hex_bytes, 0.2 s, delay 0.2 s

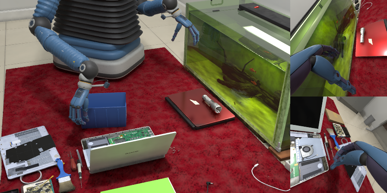R -293 922 1400, 7 100 2, -54 5 -84, 15, tips 15 28 145, 23 57 141, 6 58 141, -10 59 137. L 213 775 2002, 0 100 0, -89 0 45, 116, tips 15 27 139, 23 -111 142, 6 -111 142, -11 -112 137. Camera 1067, -1 50 87, 100 2 0

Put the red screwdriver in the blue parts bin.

87A9538957FD8209D2D52800800800800800800800800800800800800800800800800800800000800800800800800800800800800800800800
